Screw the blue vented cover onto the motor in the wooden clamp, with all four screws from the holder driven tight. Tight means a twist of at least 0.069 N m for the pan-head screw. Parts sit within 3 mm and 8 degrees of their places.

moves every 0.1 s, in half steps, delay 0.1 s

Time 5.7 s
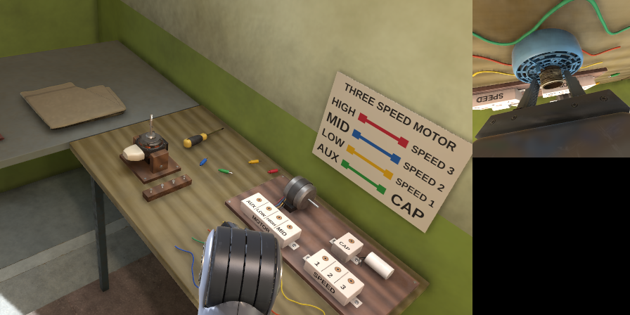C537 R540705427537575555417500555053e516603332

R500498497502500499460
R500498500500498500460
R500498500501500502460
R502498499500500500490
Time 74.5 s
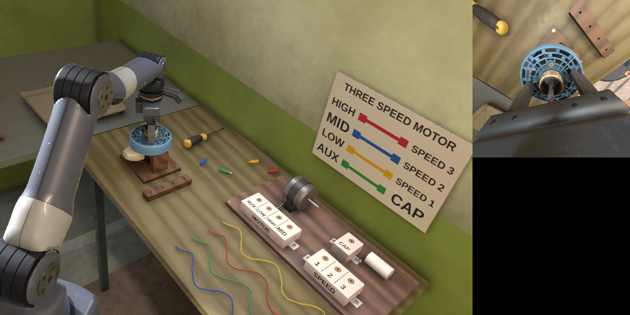C537 R458687517500600500519500402078e438607437

hold
R500498500500530500489
R500498500500560500500
R500500497501568502500
R499498498503562500500
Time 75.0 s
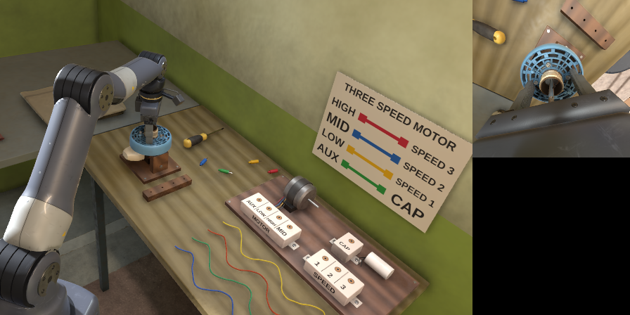C537 R459686517500600499496499400073e438608437

R500498500503542500500
R500498500502510499506
R502498499502474499500
R502498499500444500500
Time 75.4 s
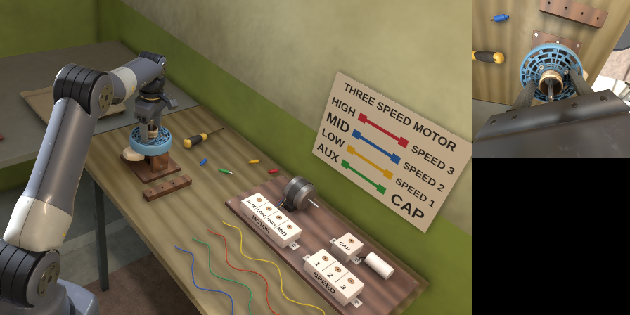C537 R458687517500600499467500406071e438608437

R500498497500432500500
R499498498500436500500
R500498497500460500500
R500500497500490500489
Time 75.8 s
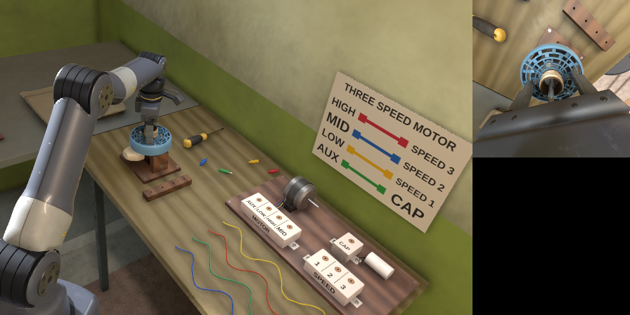C537 R458686517500600500512500401078e438607437

R500498497500528500500
R499498498500556500500
R500498500501568502500
R500498500501564502500
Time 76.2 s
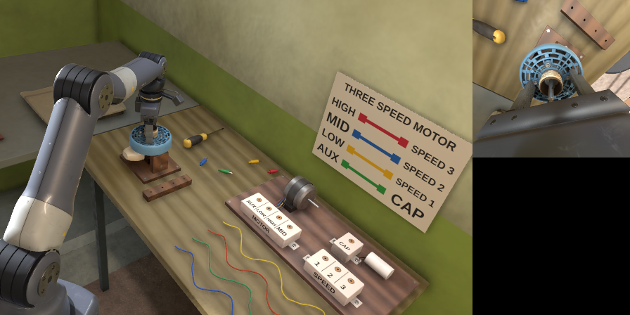C537 R458687517500600500497500400073e438607437

R502498499502542499500
R500498500502512499510
R500498500502474499507
R499498498500446500500
